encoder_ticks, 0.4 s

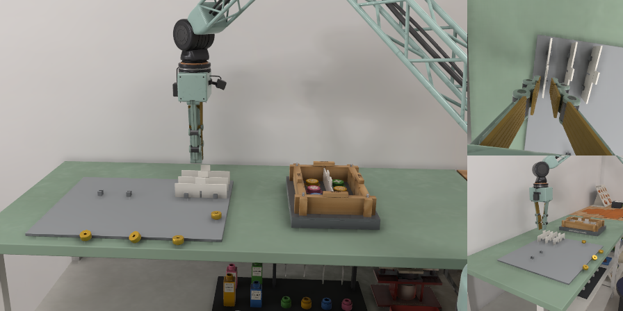R joints 5 44 80 0 56 -42, 926 -75 100, 0 0 -100, -60 80 0, 22. Torso joints 22. Base. Camera -93 950 530, 62 -73 -29, -76 -65 0
2102,2551,2957,2045,2686,1576,22,22,0,0,2048

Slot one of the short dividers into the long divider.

2102,2565,2979,2045,2642,1576,22,22,0,0,2048
